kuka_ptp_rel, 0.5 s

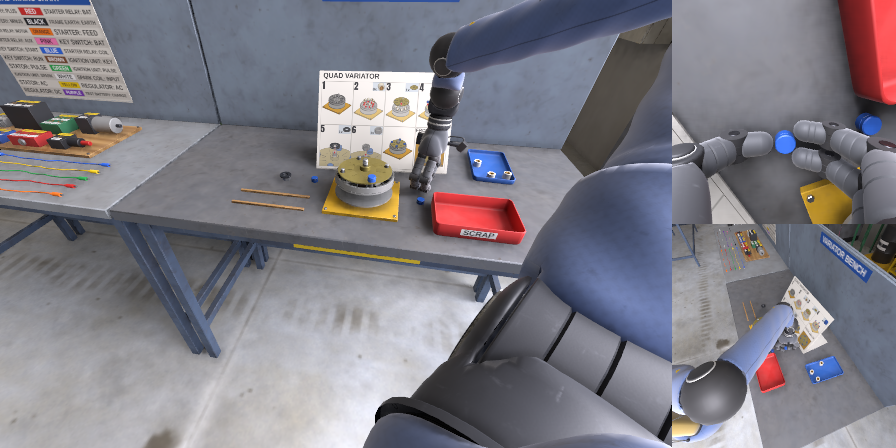R joints 1 119 -23 103 -62 28 -1, 500 -782 3, -2 9 -100, -24 97 9, 19, tips 0 -23 158, 15 19 159, -15 19 160. Torso joints 537. Base. Head -43 39. Camera 116 -67 483, 57 -53 -63, -68 -73 0

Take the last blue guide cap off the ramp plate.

PTP_REL {A1 1.56, A2 2.63, A3 0.90, A4 0.07, A5 -1.89, A6 3.02, A7 -0.36}
GRIP(24.4)
SET_thumb({thumb_x 0.0, thumb_y 1.2, thumb_z 0.9})
SET_index({index_x 0.0, index_y -0.8, index_z 1.0})
SET_middle({middle_x 0.0, middle_y -0.8, middle_z 1.1})
